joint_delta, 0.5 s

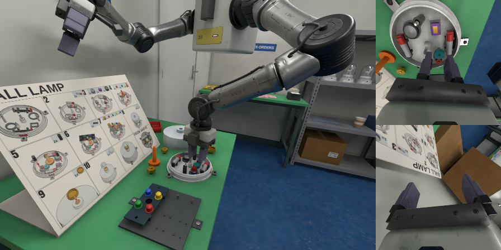R joints 67 -12 -49 55 49 -69 41, 661 185 402, 35 55 -76, -24 83 50, 94. L joints 39 64 -86 109 51 -59 80, 339 350 67, 0 0 -100, -42 91 0, 29. Torso joints 561. Base. Camera 655 778 380, -50 -79 -36, -86 51 7

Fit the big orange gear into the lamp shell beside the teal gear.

L553384551448541387599500 B500500500
